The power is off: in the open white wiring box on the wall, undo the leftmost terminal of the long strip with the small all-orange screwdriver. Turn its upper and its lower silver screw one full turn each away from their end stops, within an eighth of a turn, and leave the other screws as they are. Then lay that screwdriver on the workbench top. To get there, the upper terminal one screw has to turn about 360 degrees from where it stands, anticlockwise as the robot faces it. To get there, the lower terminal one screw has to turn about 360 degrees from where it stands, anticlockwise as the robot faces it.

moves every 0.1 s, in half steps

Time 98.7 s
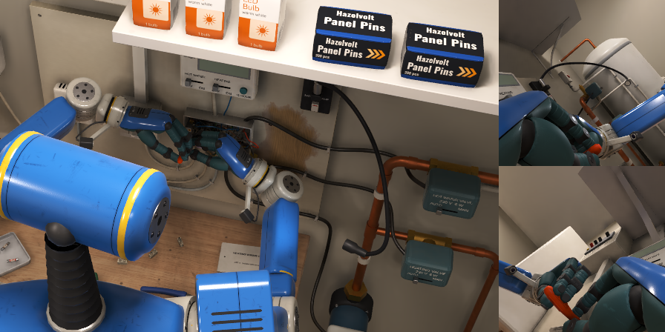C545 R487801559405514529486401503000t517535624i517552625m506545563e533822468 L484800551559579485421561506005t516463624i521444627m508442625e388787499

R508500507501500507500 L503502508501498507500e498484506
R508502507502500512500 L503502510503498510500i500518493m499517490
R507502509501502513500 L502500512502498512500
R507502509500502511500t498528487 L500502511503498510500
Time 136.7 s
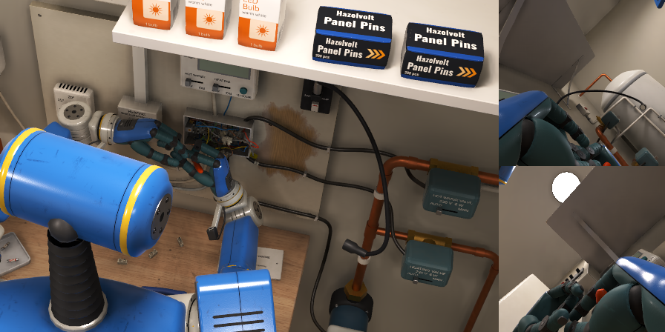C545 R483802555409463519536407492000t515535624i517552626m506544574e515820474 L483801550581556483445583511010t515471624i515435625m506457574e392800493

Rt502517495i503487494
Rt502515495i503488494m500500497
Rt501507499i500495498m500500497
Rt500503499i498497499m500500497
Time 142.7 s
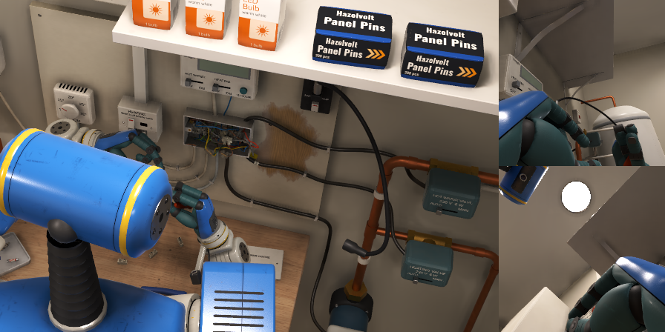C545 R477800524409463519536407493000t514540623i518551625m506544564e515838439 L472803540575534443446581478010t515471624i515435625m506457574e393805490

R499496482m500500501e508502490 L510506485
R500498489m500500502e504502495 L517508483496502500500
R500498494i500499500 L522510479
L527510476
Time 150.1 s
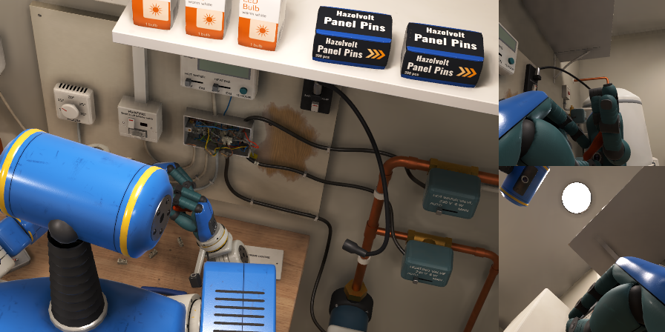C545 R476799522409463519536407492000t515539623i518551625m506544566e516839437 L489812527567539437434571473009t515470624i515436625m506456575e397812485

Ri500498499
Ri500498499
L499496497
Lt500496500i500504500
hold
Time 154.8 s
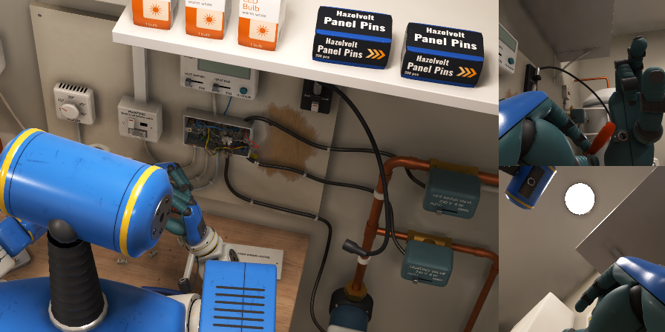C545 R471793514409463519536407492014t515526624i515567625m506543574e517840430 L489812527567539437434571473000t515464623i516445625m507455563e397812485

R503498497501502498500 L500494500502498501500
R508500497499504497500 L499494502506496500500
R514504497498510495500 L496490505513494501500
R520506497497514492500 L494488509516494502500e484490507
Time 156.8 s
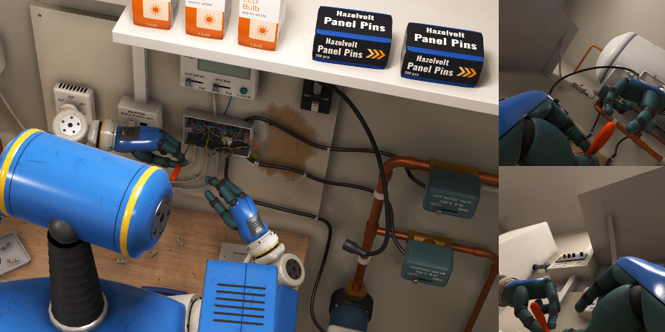C545 R501805535427500569500400500014t515526624i515567625m506543574e531840423 L484801548572569511431571513000t515464623i516445625m507455563e383806487

R509498547500502500500 L502494516
R509498547e509492547 L502496516
R508498544 L502498516
R509496542 L505496515
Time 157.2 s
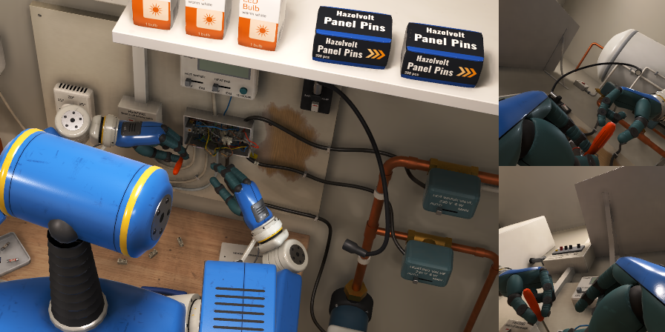C545 R503805544428499569500400500014t515526624i515567625m506543574e532838432 L484801552572568512431571513000t515464623i516445625m507455563e386805488

R507496537 L505496515
R505496535 L503496514
R506498528 L500498511
R506496524 L501496509
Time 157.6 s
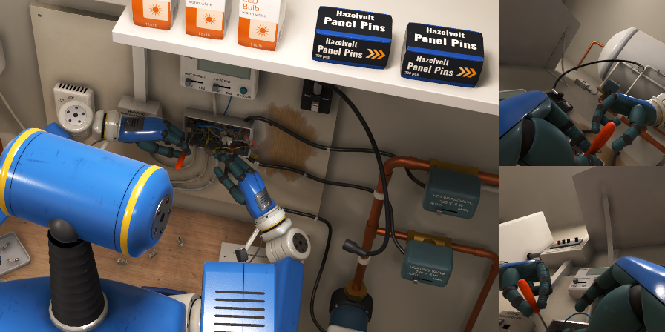C545 R504805551428499569500400500014t515526624i515567625m506543574e532837440 L485801555572568512431571513000t515464623i516445625m507455563e388804490

R502496516 L500496504
R501496509 L501496503
hold
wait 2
R499498497 L498498499
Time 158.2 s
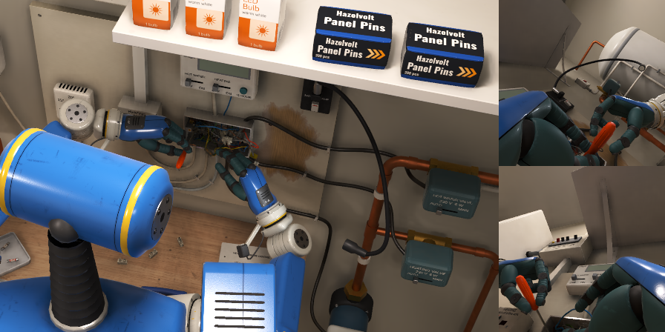C545 R505805554428500569500400500014t515526624i515567625m506543574e532836442 L485801556572568512431571513000t515464623i516445625m507455563e389803491

L497500503
hold
L497498501
hold
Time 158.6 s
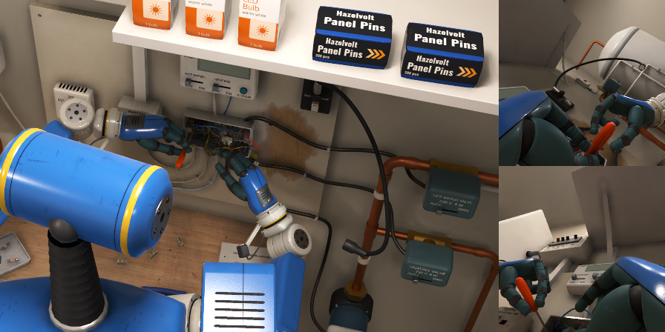C545 R505805554428500569500400500014t515526624i515567625m506543574e532836442 L485802557572568512431571513000t515464623i516445625m507455563e389803491

hold
hold
L498498499
L500498500
L499496502
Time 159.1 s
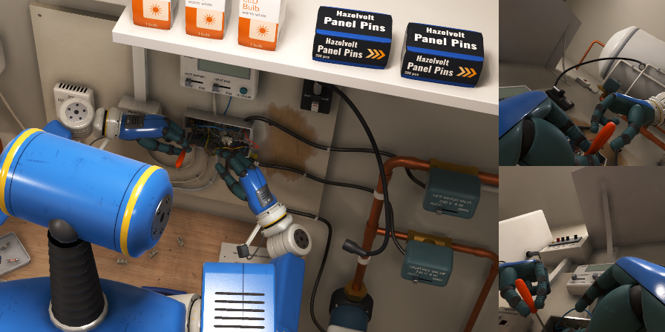C545 R505805554428500569500400500014t515526624i515567625m506543574e532836442 L485802557572568512431571513000t515464623i516445625m507455563e390803491

L499496502
L499496502
hold
L500496500
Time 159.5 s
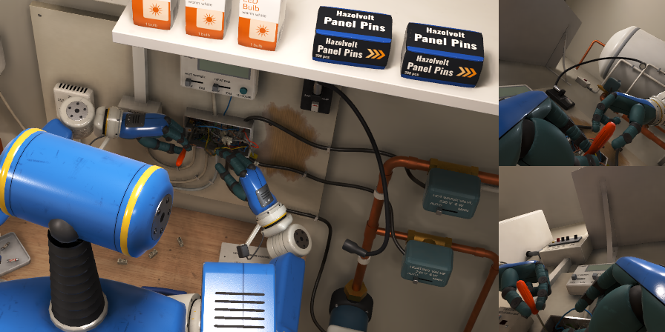C545 R505805554428500569500400500014t515526624i515567625m506543574e532836442 L485802558572568512431571513000t515464623i516445625m507455563e390802491

L499496502
L501496503
hold
L500498500
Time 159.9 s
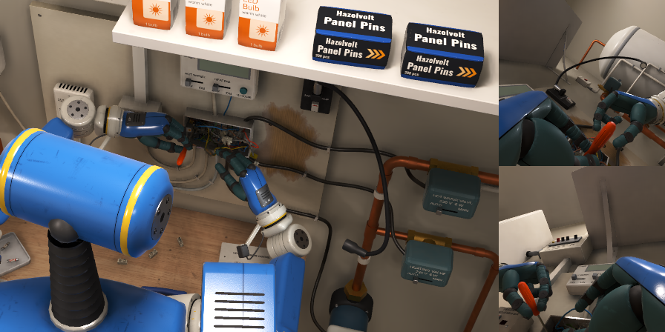C545 R505805554428500569500400500014t515526624i515567625m506543574e532836442 L485802558572568512431571513000t515464623i516445625m507455563e391802492

L499498502
hold
L499498497
hold
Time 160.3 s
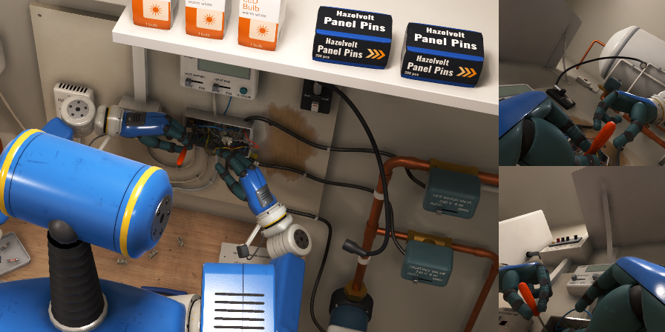C545 R505805553428500569500400500014t515526624i515567625m506543574e532836442 L485802558572568512431571513000t516464623i516445625m507455563e391802492

hold
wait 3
Rt500501500i500499500
Rt501506499i501495499m500500499
Rt500501500i500499500m500501500 L498496499
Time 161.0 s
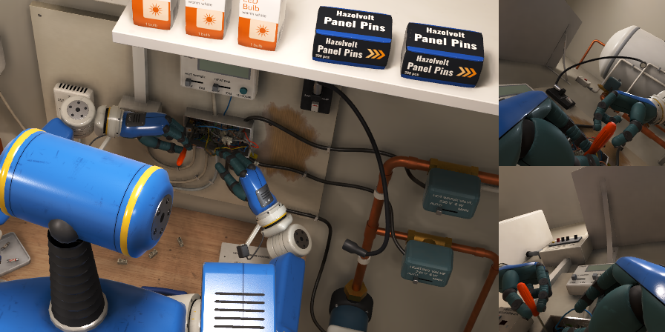C545 R505805553428500569500400500010t515529624i516565625m506543574e532836442 L485802558572568512431571513000t515464623i516445625m507455563e391802492

Rt501506499i501494499m500500499
Rt500499500i500501500m500500501
Rt500505499i500495499m500500499
R496498499500498500500t499498500i499501500m500500501
R493498497503492503500t500505499i500495499m500500499 L500498500
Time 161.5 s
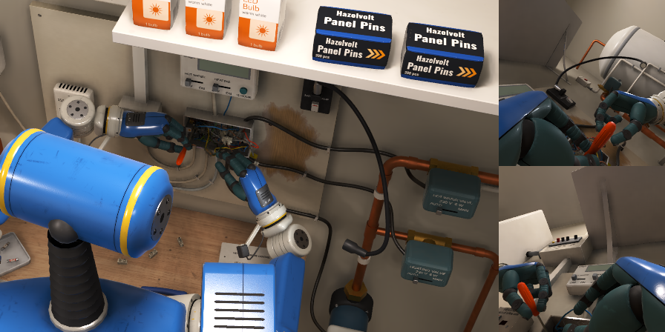C545 R505805553428500569500400500006t516532623i516562624m506543573e532836442 L485802559572568512431571513000t516464623i516445625m507455563e391802492

R487498495503484508500t501510497i502491497m500500497
R481498493504476510500t501512497i502489497
R475498492506470513500t499494502i499506502m500500502
R473498493507466514500m500500502
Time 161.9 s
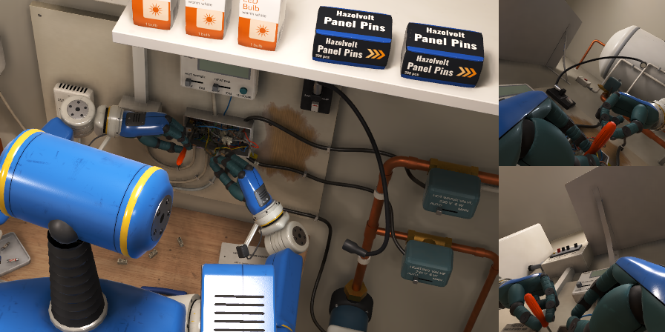C545 R501805552419493558507400497000t516539622i517555623m507543571e532834447 L485802559572568512431571513000t516464623i516445625m507455563e391802492

R471498493509464515500m500500502
R471498493509462515500m500500501
R471500493507464514500
R473498493507468514500
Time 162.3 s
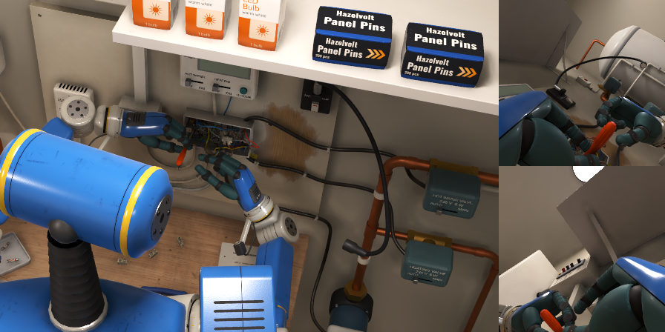C545 R496805550409482538517402494009t515530624i515564625m507543574e529830458 L485802559572568512431571513000t516464623i516445625m507455563e391802492

R472496495506472511500
R464492498505480509500
R461490501502486505500
R467490502
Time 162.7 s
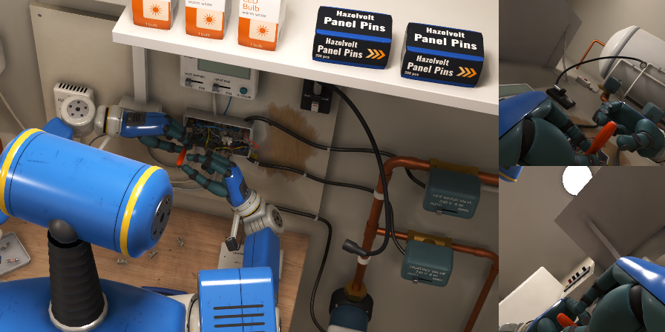C545 R489804549406474521525403494009t515529625i515564625m507543574e525826465 L485802559572568512431571513000t516464623i516445625m507455563e391802492

R480492501e498494510
R491494501
hold
R501498498
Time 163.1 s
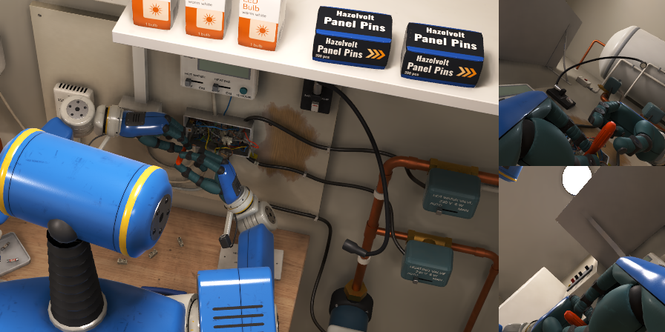C545 R486803549406474520526403494009t515529625i515564625m507543574e525826465 L485802559572568512431571513000t516464623i516445625m507455563e391802492

hold
Rt500504500i500498500 Lt501490497i502513495
Rt500506500i500495500
R500494500t500506500
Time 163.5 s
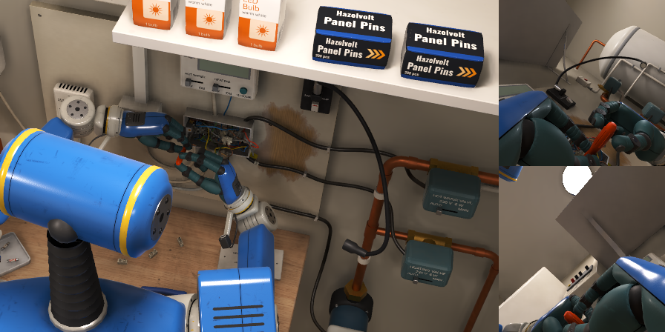C545 R486803549406474520525403494006t515532625i515562626m507543574e525826465 L485802559572568512431571513000t516465624i516445625m507455563e391802492

Rt500505500i500495500
Ri501495500
Rt500500499i501494500
Rt501505498i501496498
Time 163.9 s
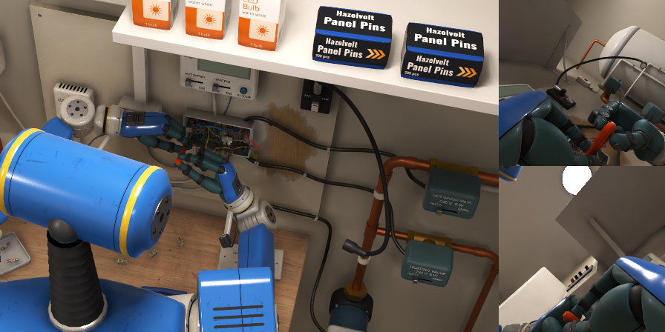C545 R486803550406474520526403495001t515534625i516557626m507543574e525826465 L485801559572568512431571513000t516465624i516445625m507455563e391802492

Rt501512496i501491496m500500498
Rt502518494i502487494m500500497
Rt501518494i502486495m500500497
Rm500500497
Rm500500497
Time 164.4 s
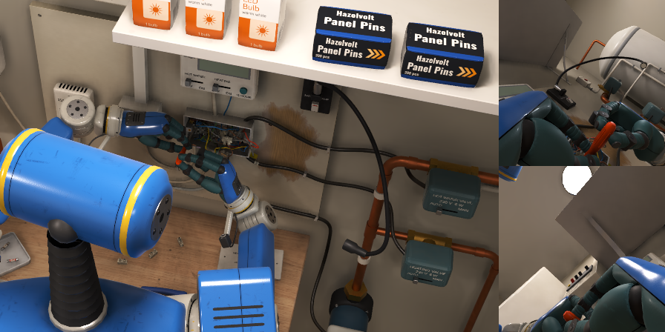C545 R486803550406474520525403495000t515536624i516557625m507543571e525826465 L485801559572568512431571513000t516465624i516445625m507455563e391802492

Rm500500497
Rm500500497
hold
Rm500500497
Lt501493498i502508497
Rm500500497 L501500498t500498500i500502500
R500498500 Lt500502500i500498500
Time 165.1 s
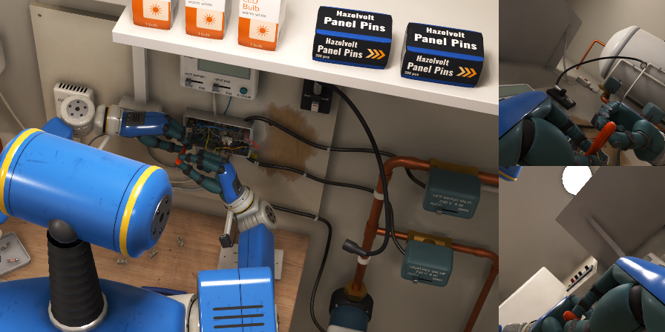C545 R486803550406474520525403495000t515536624i516557625m507544565e525826465 L485801559572568512431571513001t516465624i517444626m507455563e391802492

Lt500504500i499497500
R501496503i503486494m500501499 L501498496499502502500t500504500i499496500
L500498494497504501500i499497500
L497496492493508501500t500499500i499496500m500500502
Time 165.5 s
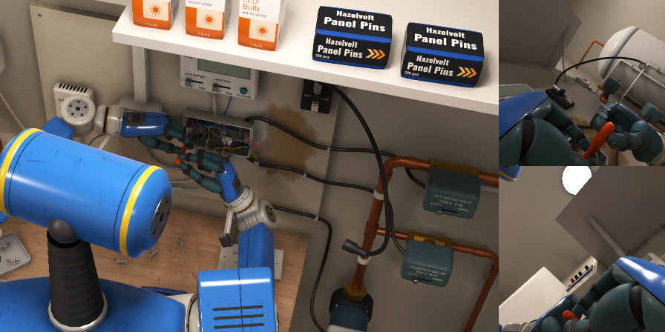C545 R486803550406474520526403494000t516537624i517557625m507544563e525825466 L485802558572569512430571513006t515469624i516441626m507455563e391801492

L496498490490512503500t500499500
L496496488488514504500t500500501i500497500m500501507
L497496486488516504500m500501504
L496496488488514502500t500501500m500501507
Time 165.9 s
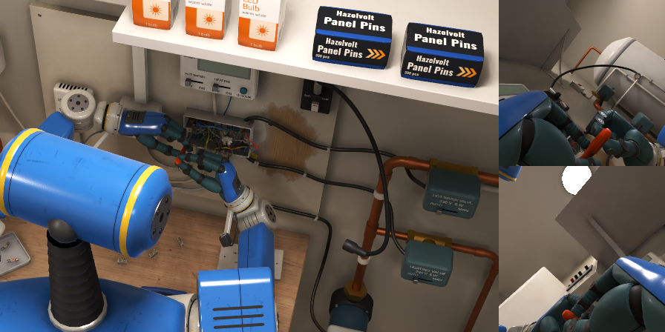C545 R486803550406474520526403495000t516537624i517557625m507545563e525825466 L484802556571570500430570514008t515469625i515437626m507456568e393799494

L497496492491510501500m500500505
L498496495493506501500m500500505
hold
hold
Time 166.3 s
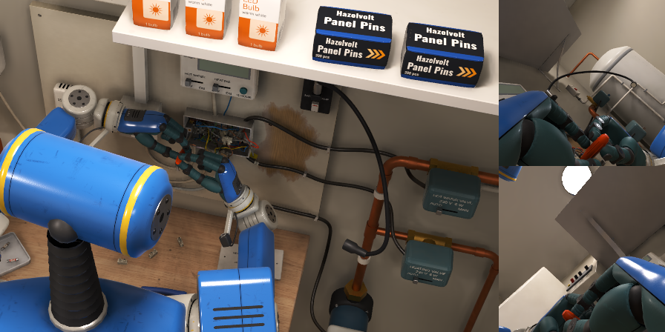C545 R486803550406474520526403495000t516537624i517557625m507545563e525825466 L484801554570571493431571514008t515469624i516437626m507456573e394797495

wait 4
L500500500
hold
hold
hold
L501496498t500496500i500505500
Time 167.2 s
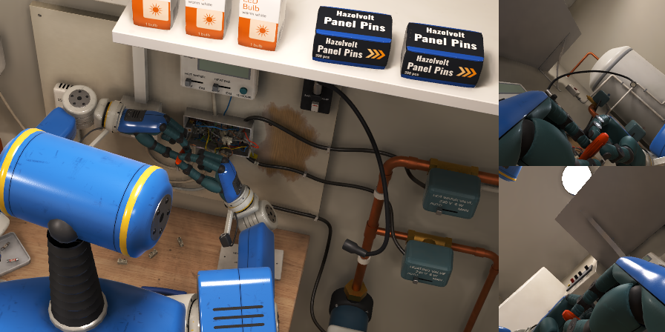C545 R486803550406474520526403495000t516537624i517557625m507545563e525825466 L484802555570571492430570514008t515469624i516437626m507456574e395797495

L501494498
Lt500496500i501506500
L501496498t500496500i501506500
L501498498t500501500i501506500
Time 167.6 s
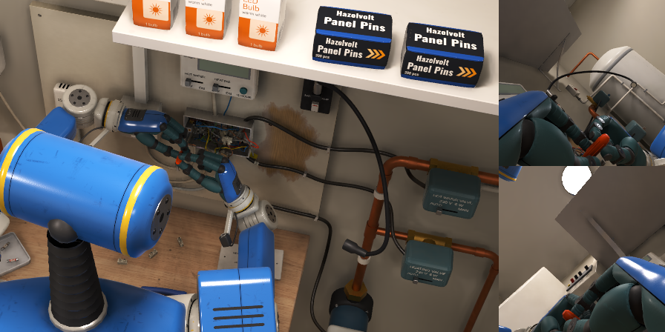C545 R486803550406474520526403494000t516537624i517557625m507545563e525825466 L484801555570571492430570514002t515466624i516442626m507456574e395797495

Lt500497499i500504498
Lt501490497i502509496m500500497
Lt501483495i502514494
Lt501484494m500500497
